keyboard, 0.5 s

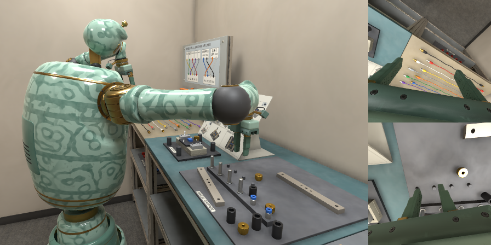R 211 300 801, 0 100 -1, 48 -1 -88, 35. L -305 114 1269, 16 98 13, -65 0 76, 110. Base. Camera 388, 0 24 97, 100 0 0

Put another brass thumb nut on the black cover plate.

R> d40 f7 s65 q18
